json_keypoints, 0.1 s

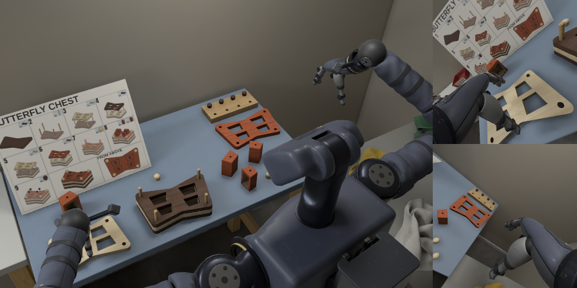R 421 -448 252, 0 0 -100, 100 -10 0, 96, tips 15 -13 123, 24 106 124, 7 106 125, -10 40 66, -22 39 59. L 512 368 50, 0 0 -100, -99 12 0, 96, tips 15 12 123, 24 -106 124, 6 -107 125, -10 -40 66, -21 -39 59. Base. Camera -297 500 1147, 57 -42 -71, -58 -81 1
{"right": {"points": [420.4, -447.8, 371.7, 363.1, -442.1, 251.5, 478.5, -453.5, 251.9], "thumb": [14.6, -12.8, 122.8], "index": [23.8, 106.1, 124.2], "middle": [6.7, 106.4, 124.9], "ring": [-9.7, 40.0, 66.2], "little": [-21.6, 39.4, 59.4]}, "left": {"points": [511.9, 367.8, 169.6, 454.3, 374.5, 49.7, 569.5, 360.8, 49.6], "thumb": [14.9, 12.1, 123.0], "index": [23.8, -105.9, 124.2], "middle": [6.1, -106.6, 125.4], "ring": [-9.8, -40.0, 65.9], "little": [-21.4, -39.1, 59.5]}, "base": [0.0, 0.0, 0.000]}

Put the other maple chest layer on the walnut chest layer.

{"right": {"points": [420.8, -448.0, 371.4, 363.5, -442.3, 251.2, 478.9, -453.7, 251.6], "thumb": [14.6, -12.3, 123.2], "index": [23.7, 105.8, 123.9], "ring": [-9.7, 40.3, 65.5], "little": [-21.3, 39.1, 58.7]}, "left": {"points": [512.2, 366.4, 150.5, 454.3, 373.1, 30.6, 569.5, 359.3, 30.4], "thumb": [14.9, 12.2, 123.2], "index": [23.9, -105.9, 124.5], "middle": [6.3, -106.0, 125.1], "ring": [-9.8, -39.7, 65.8], "little": [-21.5, -38.6, 59.7]}, "base": [0.0, 0.0, -0.001]}
